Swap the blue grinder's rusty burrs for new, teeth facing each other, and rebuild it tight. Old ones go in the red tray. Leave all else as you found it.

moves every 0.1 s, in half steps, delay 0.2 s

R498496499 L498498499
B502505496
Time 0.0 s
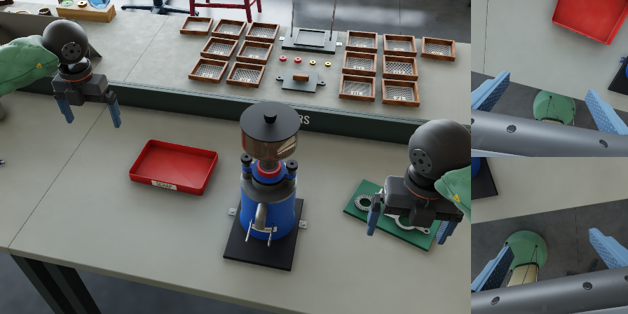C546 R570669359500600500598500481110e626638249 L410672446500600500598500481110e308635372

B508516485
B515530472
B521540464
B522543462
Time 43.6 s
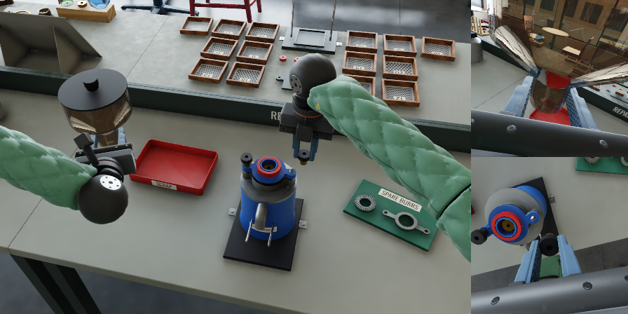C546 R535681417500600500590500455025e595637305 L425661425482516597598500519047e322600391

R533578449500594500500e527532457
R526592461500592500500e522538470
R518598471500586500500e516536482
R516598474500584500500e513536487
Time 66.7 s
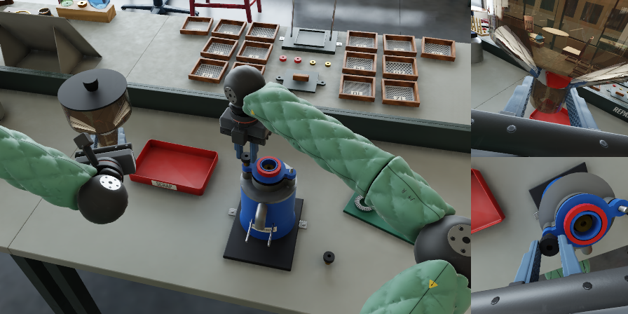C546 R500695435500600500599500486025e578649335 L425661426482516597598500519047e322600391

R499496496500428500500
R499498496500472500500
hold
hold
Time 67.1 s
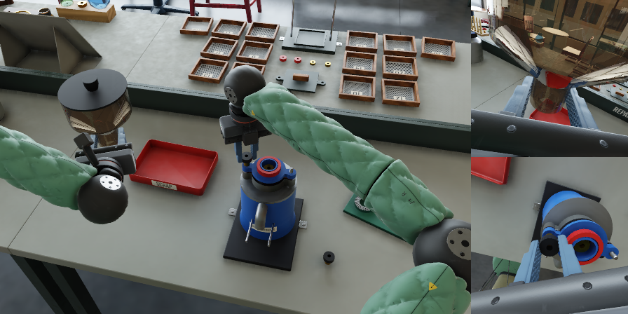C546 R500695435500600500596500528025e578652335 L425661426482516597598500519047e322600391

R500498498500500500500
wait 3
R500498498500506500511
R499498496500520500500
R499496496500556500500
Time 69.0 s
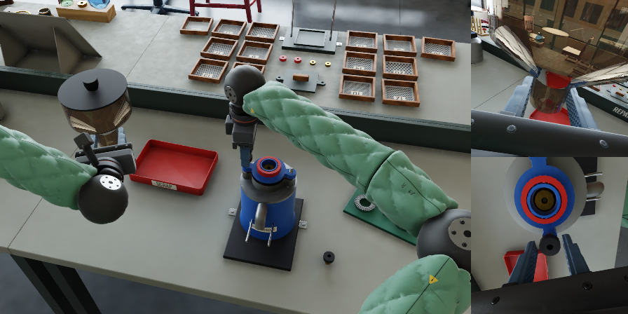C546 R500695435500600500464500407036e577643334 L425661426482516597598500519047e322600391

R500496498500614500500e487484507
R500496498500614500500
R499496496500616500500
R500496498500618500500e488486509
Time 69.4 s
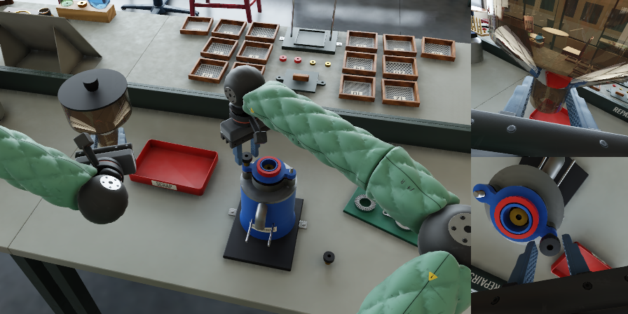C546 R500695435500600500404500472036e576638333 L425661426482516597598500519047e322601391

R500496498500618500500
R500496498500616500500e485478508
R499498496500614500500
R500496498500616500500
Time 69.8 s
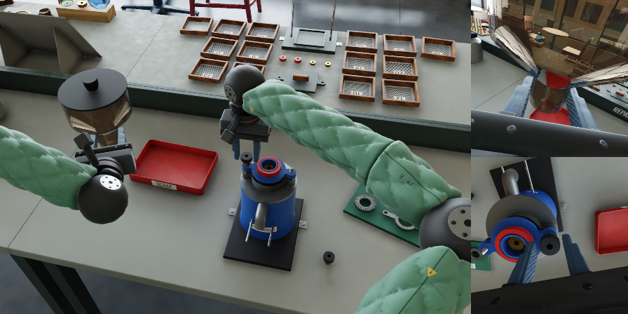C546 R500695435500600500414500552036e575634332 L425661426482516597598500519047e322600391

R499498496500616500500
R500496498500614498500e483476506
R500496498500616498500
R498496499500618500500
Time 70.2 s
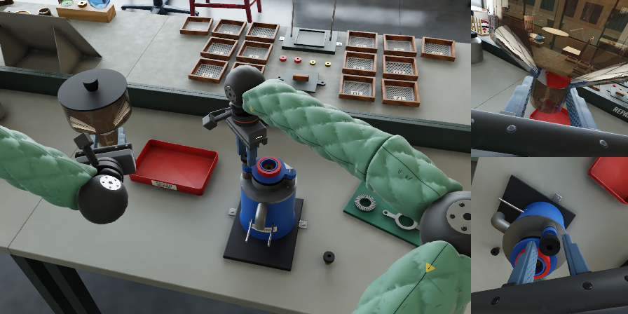C546 R500695435500600499480501598036e573628332 L425661426482516597598500519047e322600391

R500496498500608500500
R501498498500570500500
hold
R500498498500504500500
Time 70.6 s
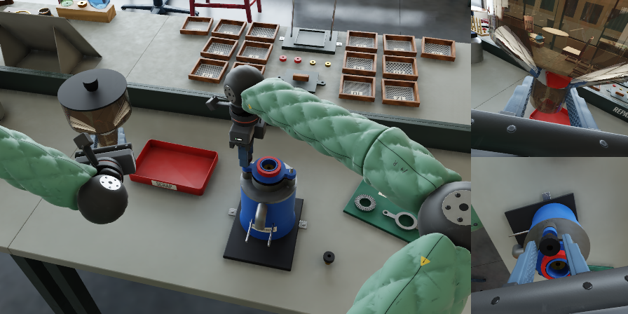C546 R500695435500600500541500591036e571623331 L425661426482516597598500519047e322600391

hold
hold
R499498496500494500463
R499498496500482500500
R500498498500446500500e499518513
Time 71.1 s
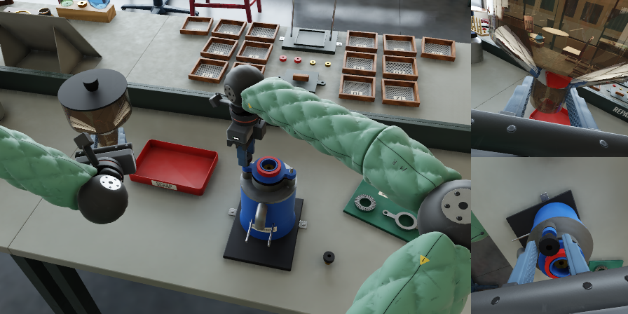C546 R500695435500600499541501591036e571623331 L425661426482516597598500519047e322600391

R500496498500408500500
R500496498500386500500
R500496498500384502500
R500496498500386502500e505536513
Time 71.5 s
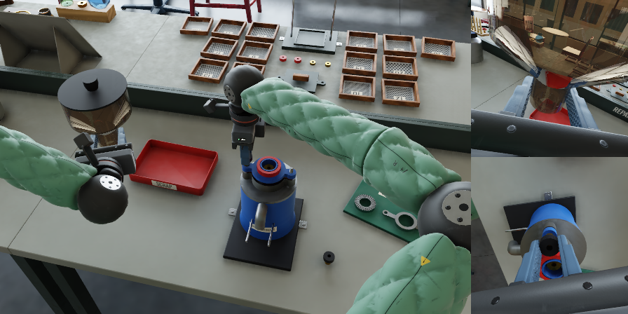C546 R500695435500600499495501600025e572627332 L425661426482516597598500519047e322600391

R500496498500382500500
R500496498500382500500
R500496498500384502500
R500496498500382502500e501534514
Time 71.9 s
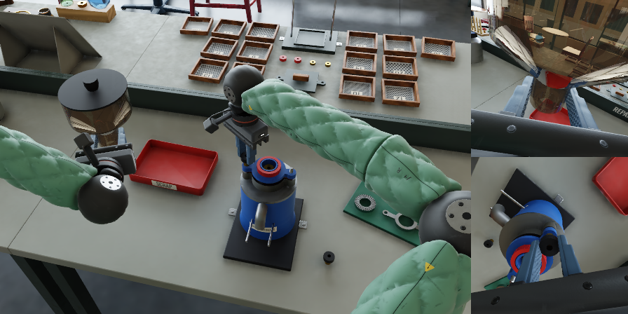C546 R500695435501600500424501565025e574632333 L425661426482516597598500519047e322600391

R500496498500384500500
R500496498500384500500
R500496498500382500500e499532515
R500496498500384500500
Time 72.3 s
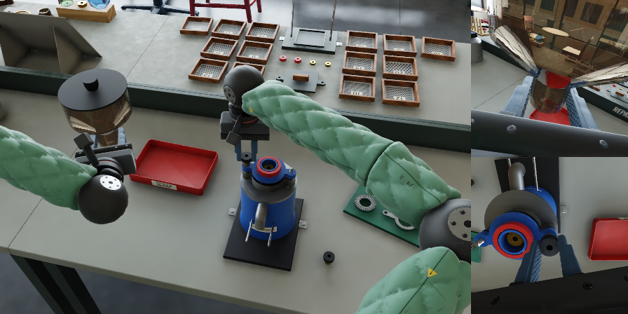C546 R500695435501600500402501478025e576638333 L425661426482516597598500519047e322600391

R500496498500384500500e497524513
R500496498500382500500
R500496498500384500500
R500496498498386500500
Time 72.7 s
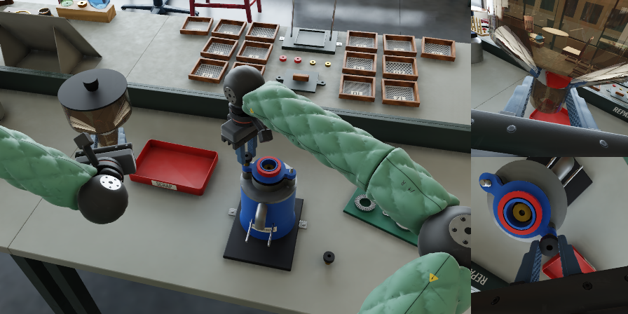C546 R500695435500600500442501418025e577642334 L425661426482516597598500519047e322600391

R500496498500386500500e495522514
R500496498500386500500
R500496498500384500500
R500496498500384500500
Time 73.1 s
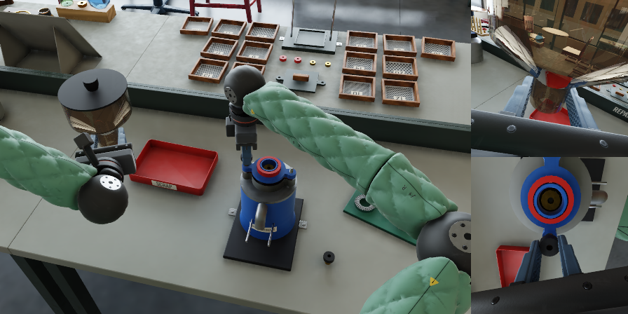C546 R500695435500600501530500405025e577646334 L425661426482516597598500519047e322600391

R500496498500384500500e493518514
R500496498500382500500
R500496498500384500500
R500496498500384500500
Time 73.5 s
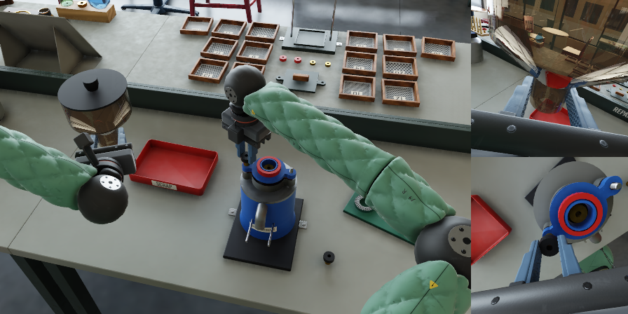C546 R500695435500600500586501449025e578649335 L425661426482516597598500519047e322600391

R499496496500390500500e494520512
R499496496500430500500
hold
hold
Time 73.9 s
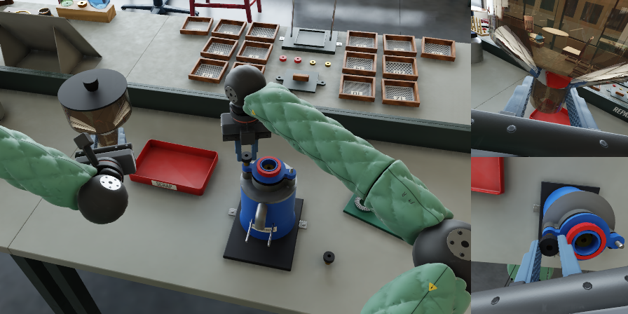C546 R500695435499600500596501526025e578652336 L425661426482516597598500519047e322600391

R500496498500500500500
hold
R500496498500500500512
R500496498500506500500
R500496498500518500500
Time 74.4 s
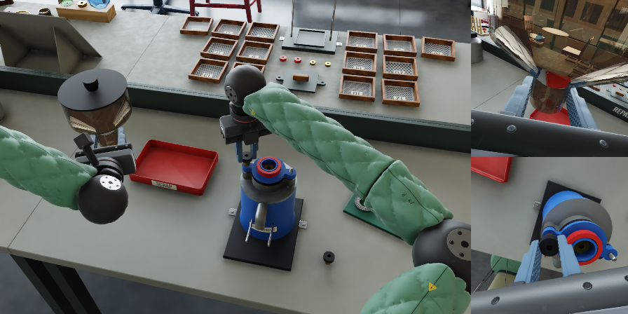C546 R500695435499600500596501529025e578652336 L425661426482516597598500519047e322600391

R499498496500552500500
R500498498500586500500
R500498498500606500500e493492506
R500496498500610500500
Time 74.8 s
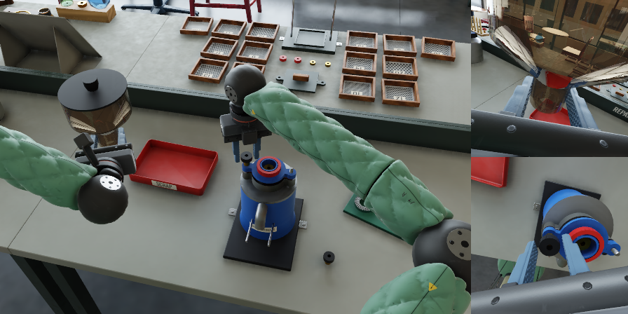C546 R500695435499600500600501495037e578652336 L425661426482516597598500519047e322600391

R499496496500610500500
R500496498500610500500e491488506
R500498498500610500500
R500496498500608500500
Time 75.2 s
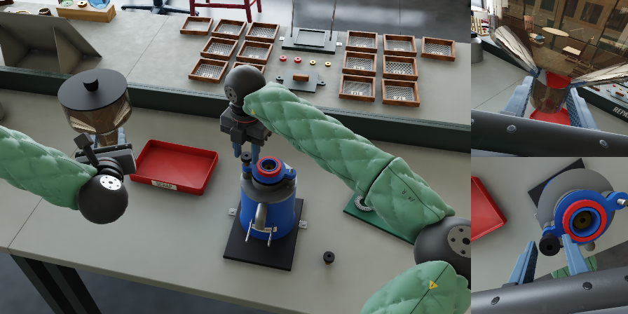C546 R500695435500600500574500433037e578648335 L425661426482516597598500519047e322600391

R500496498500608500500
R501496498500610500500e491486506
R501498498500610500500
R499496496500608500500
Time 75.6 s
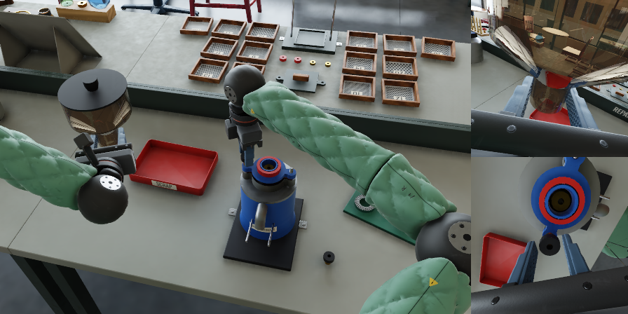C546 R500695435500600500506500400037e577645334 L425661426482516597598500519047e322600391

R499498496500608500500
R500496498500608500500e489486507
R500496498500608500500
R500496498500612500500
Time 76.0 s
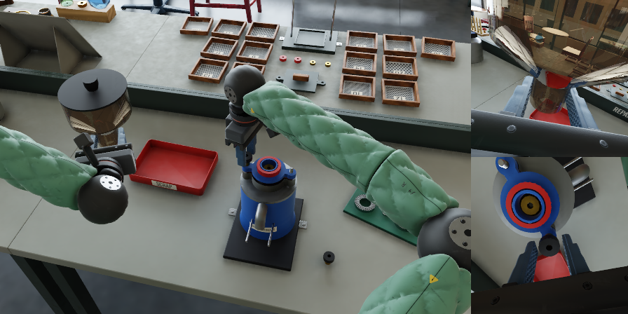C546 R500695435500600500428500431037e577641334 L425661426482516597598500519047e322600391

R500496498500612498500e487484507
R500498498500610498500
R498496499502608500500
R499498496500610500500e487484507
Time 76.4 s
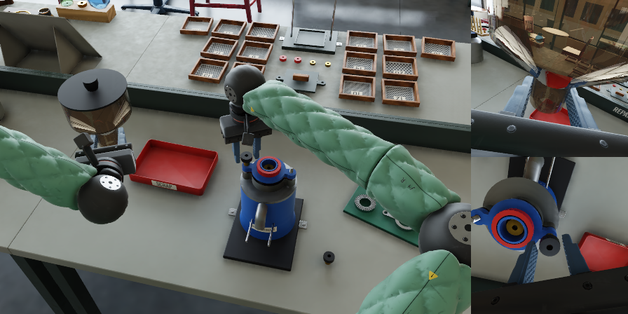C546 R500695435500600499400500502037e575636333 L425661426482516597598500519047e322600391

R500496498500608500500
R500494498500608500500
R500496498500608500500
R500498498500600500500e485482508
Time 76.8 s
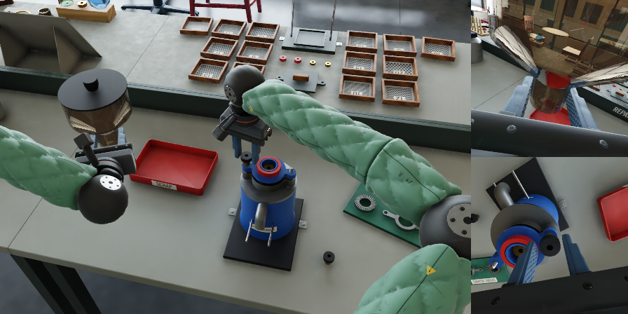C546 R500695435500600500431500572037e574631332 L425661426482516597598500519047e322600391

R500496498500566500500
R499496496500528500500
hold
R501498498
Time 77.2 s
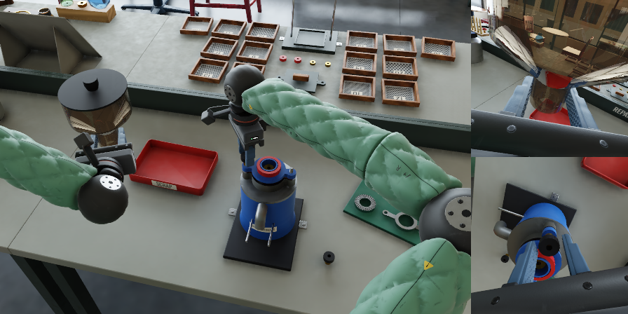C546 R500695435500600499473500596037e573627332 L425661426482516597598500519047e322600391

hold
hold
R500496498500494500463
R500496498500482500500
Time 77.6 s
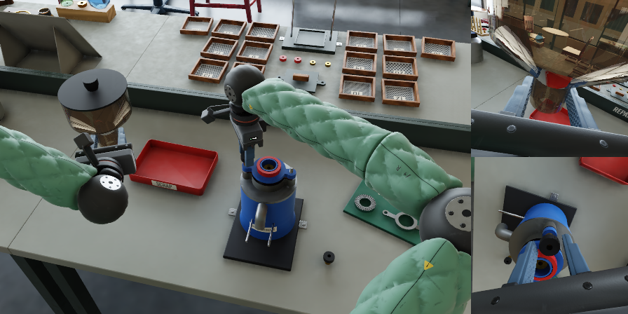C546 R500695435500600499473500596037e573628331 L425661426482516597598500519047e322600391

R500498498500448500500
R500498498502414500500
R500498498500396500500
R500498498500392500500e499528515
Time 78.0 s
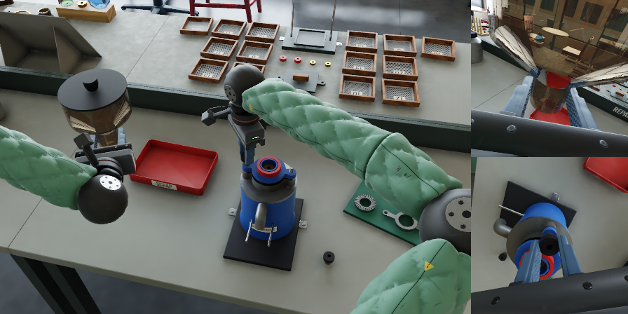C546 R500695435500600499449500586025e574630332 L425661426482516597598500519047e322600391

R500498498500390500500
R500498498500388500500
R500498498500392500500
R500498498500390500500
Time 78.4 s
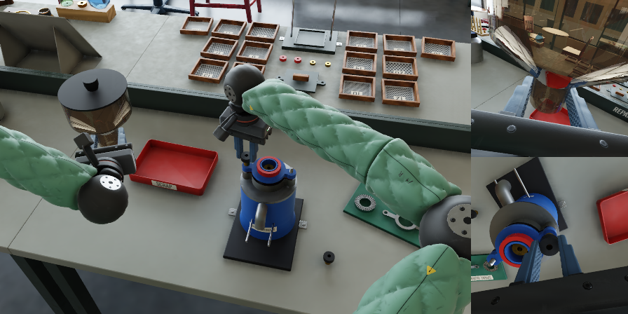C546 R500695435500600499402500517025e575635333 L424661426482516597598500519047e322600391

R500498498500390500500e499528513
R500498498500392500500
R500498498500392500500
R500498498500390502500e499528513
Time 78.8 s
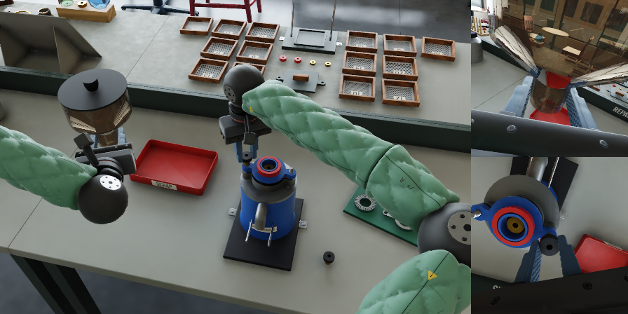C546 R500695435501600500417500444025e576640334 L425661426482516597598500519047e322600391

R500498498500390502500
R500498498500392500500
R500498498500392500500e497526513
R500498498500388500500
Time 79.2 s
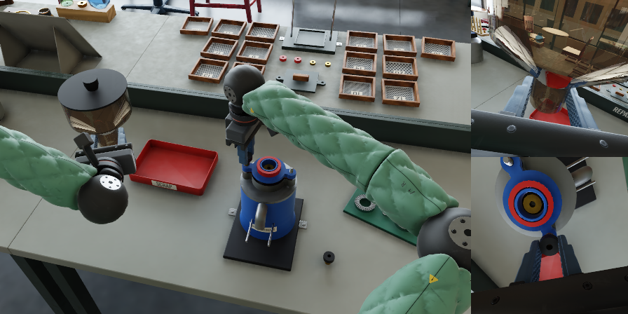C546 R500695435500600500481500402025e577644334 L425661426482516597598500519047e322600391

R500498498500388500500
R500498498500390500500e496524511
R500498498500390500500
R500498498500390500500
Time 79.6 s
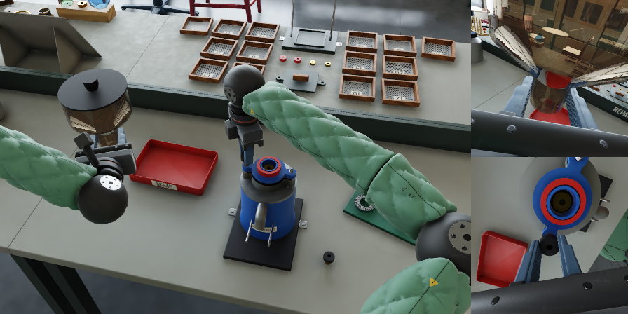C546 R500694435500600500547500412025e578647335 L425661426482516597598500519047e322600391

R500498498500392500500e494518512
R500498498500388500500
R500498498500390500500
R500496498500398500500
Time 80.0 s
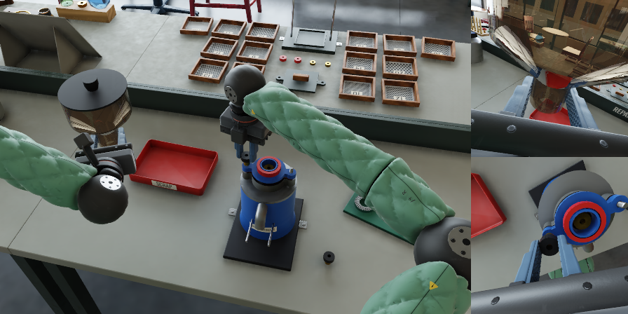C546 R500694435500600500598500480025e578650335 L425661426482516597598500519047e322600391

R500494498500434500500
R500490498500474500500
hold
hold
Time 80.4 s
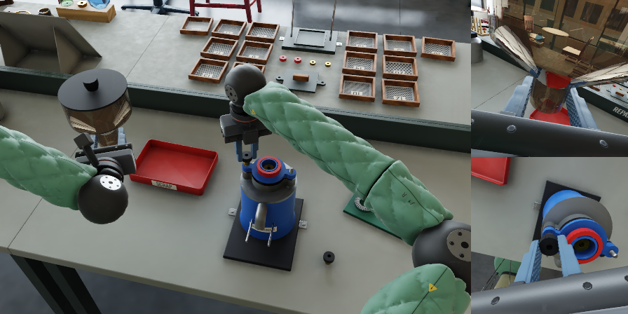C546 R500694435499600500596501529025e578653336 L425661426482516597598500519047e322600391

hold
R499476496
R501456496500502500500
R511444493500510500500e496478499
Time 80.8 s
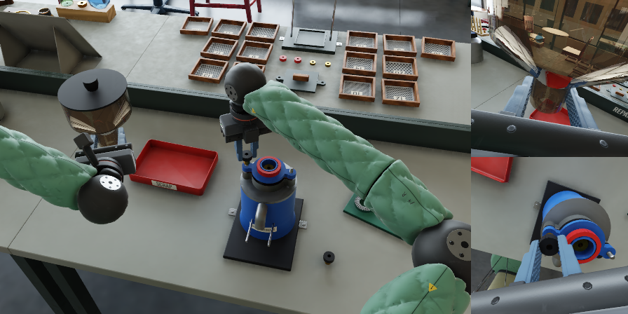C546 R500692435499600500596501529025e578652336 L425661426482516597598500519047e322600391

R528450489500518500500e504476489
R557466481500524500500e520490473
R582486473500526500500
R599498469500526500500
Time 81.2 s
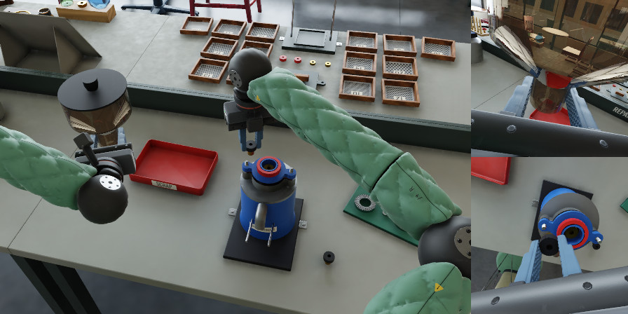C546 R508683432499600500599501515025e580647332 L424661426482516597598500519047e322600391

R603500466500526500500
R607502465500530498500
R603502466500530498500e538510444
R601514466500530500500e536514444
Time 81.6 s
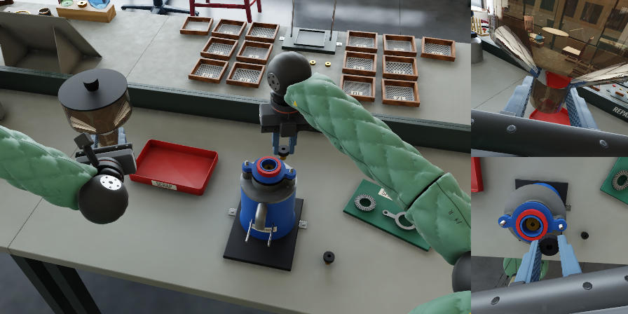C546 R527684427499600500600501499025e590649319 L425661426482516597598500519047e321600391

R595530468500532500500e532522452
R582558473500532500500e529536456
R567576478500534498500
R548594485500532498500
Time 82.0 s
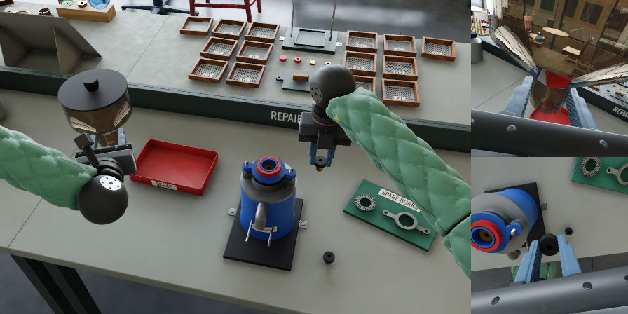C546 R547690421499600500597501476025e598653306 L425661425482516597598500519047e322600391

R534598488500530500500
R530604489500528500500
R530600489500528500500e509540488
R530604487500528500500
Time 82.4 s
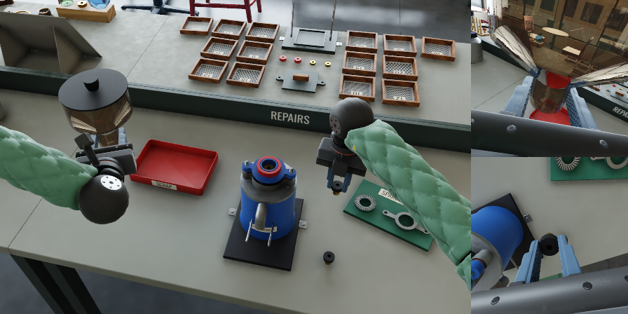C546 R557714418500600500588500453025e602662300 L425661426482516597598500519047e321601391

R528598489502528500500
R526600490500528498500
R519596492500526498500
R509576496500520500500
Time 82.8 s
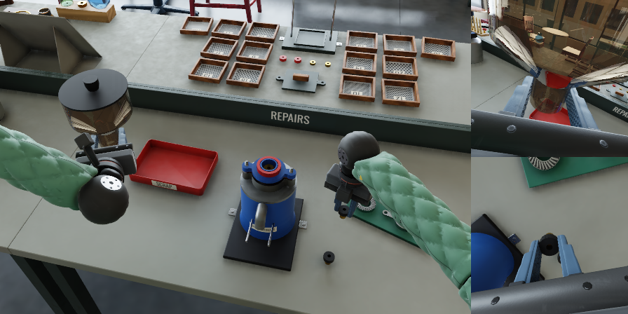C546 R563733416500600500579500438025e604670296 L425661425482516597598500519047e322600391

R503558497502514500500e496524511
R500536498
R498524499
R498510499
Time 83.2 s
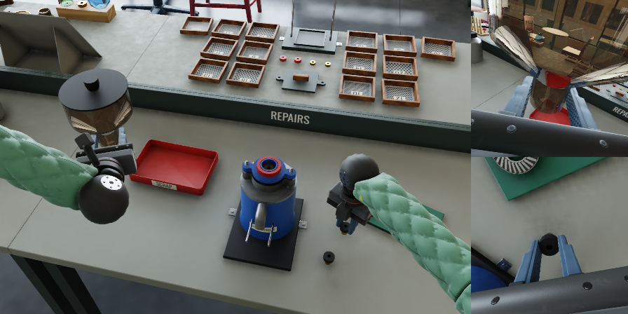C546 R564747415500600500572500430025e604675296 L425661425482516597598500519047e321601391

hold
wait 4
R496496501
hold
hold
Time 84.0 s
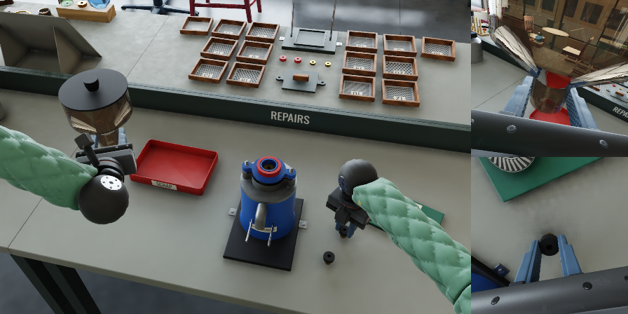C546 R564749415500600500572500430025e604676296 L425661425482516597598500519047e321601391

hold
R498496499500500500519
hold
hold
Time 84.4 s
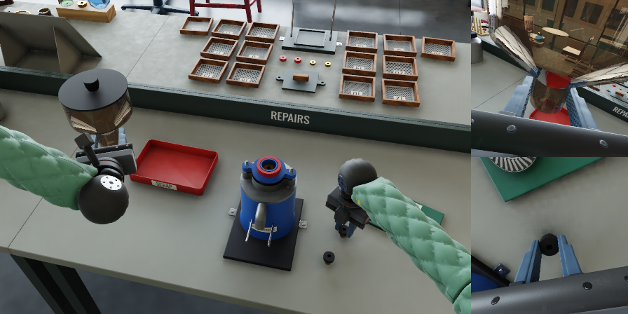C546 R564749416500600500572500430041e604676296 L425661425482516597598500519047e321601391

hold
R498482499
R498458499500504500500
R494428501500512500500
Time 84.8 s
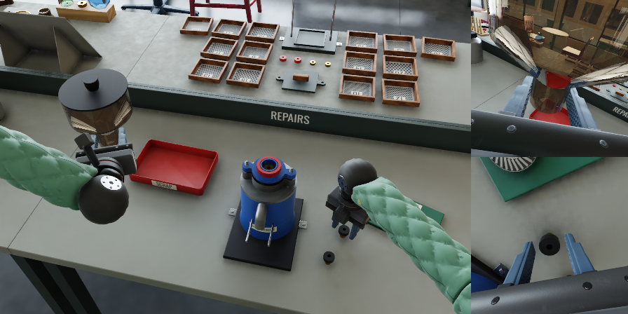C546 R564748416500600500572500430044e604675296 L425661425482516597598500519047e321601391

R488404503500522500500
R481388505500530500500e490460521
R475386506500532500500e489458523
R471384507500534500540e486458528
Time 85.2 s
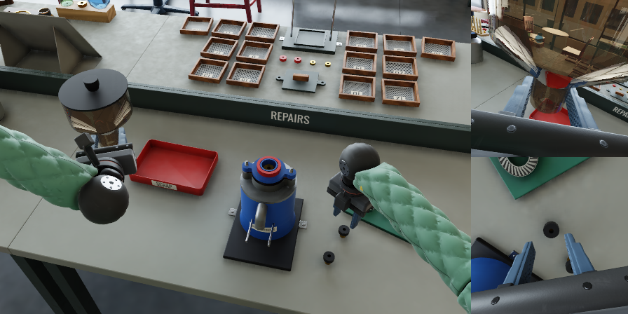C546 R561728416500600500559500419044e604669297 L425661425482516597598500519047e321601391

R471384507500534500540e486456526
R469384507500534500540
R465388510500534500540
R452402513500536500533
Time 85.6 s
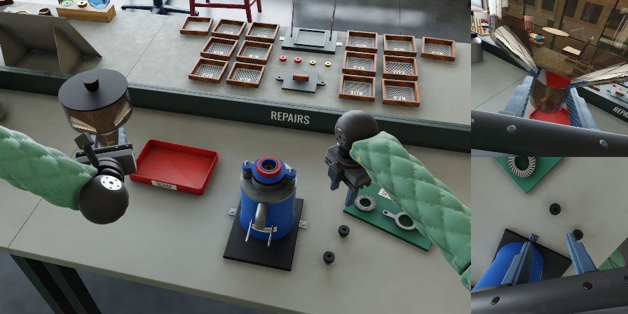C546 R556707418500600500541501409069e602659300 L425661425482516597598500519047e322601391

R433416520500540500500
R413442524500538500500
R398466530500536500500e457472572
R390482532500536500500
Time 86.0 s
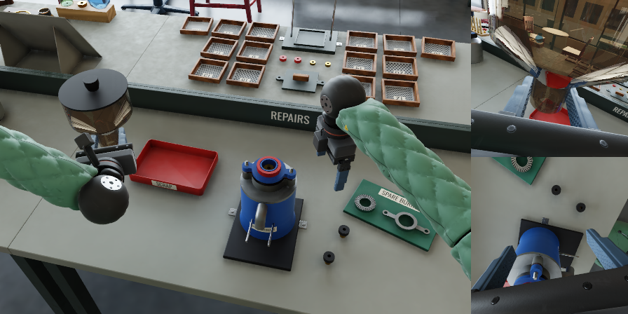C546 R544691422500600500515500401102e597652308 L425661425482516597598500519047e322601391

R388490532500534500500
R396502530500532500500
R414512526500530500500
R438530516500526500500
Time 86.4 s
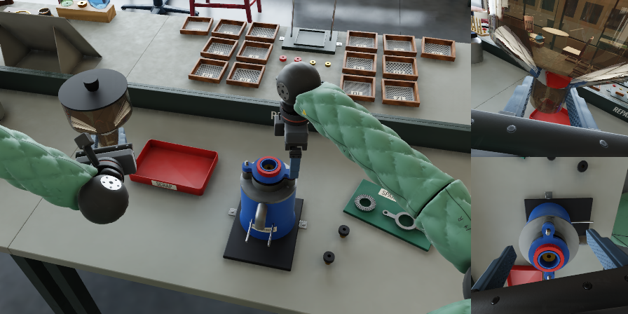C546 R520689430500600500487500401102e588647321 L425661426482516597598500519047e322600391

R467548508500520500500
R490554500500512500500e493524516
R498552499
R500536498
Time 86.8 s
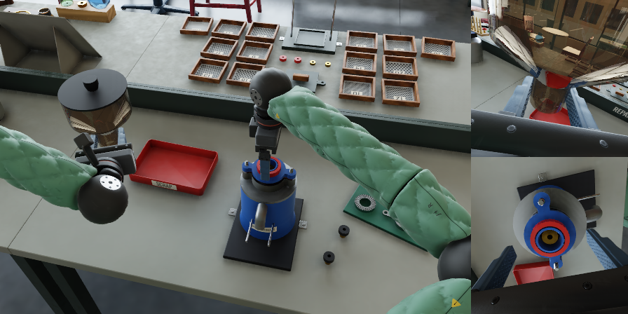C546 R513698432500600500475500403102e585650327 L425661426482516597598500519047e322600391

R500516498
R500500498
hold
hold
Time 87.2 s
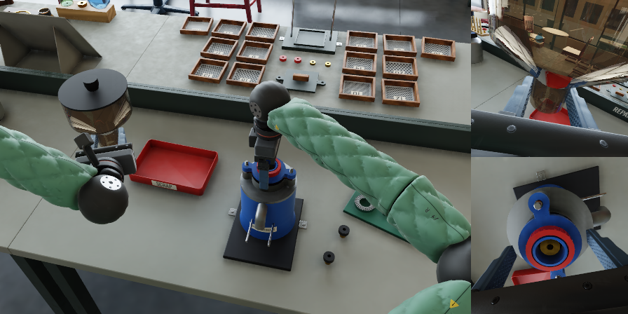C546 R513703431500600500475500403102e585652327 L425661425482516597598500519047e322600391

hold
R500496498500502500500
hold
R501496498
hold
R500498498
